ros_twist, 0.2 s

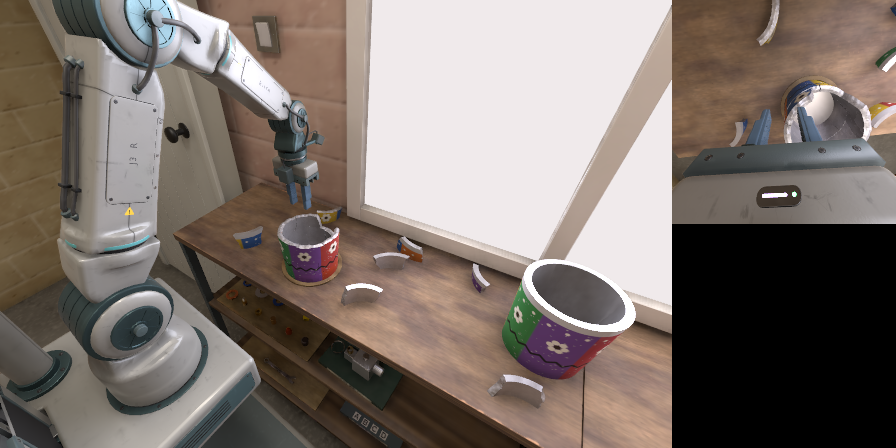R 509 61 149, 2 -2 -100, 1 -100 2, 38. Camera 35 -432 579, 63 50 -60, 61 -80 -2

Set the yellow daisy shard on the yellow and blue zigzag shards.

twist: {linear: {x: 0.233, y: 0.010, z: -0.042}, angular: {x: 0.15, y: -0.04, z: -0.75}}
gripper: {position: 0.038}
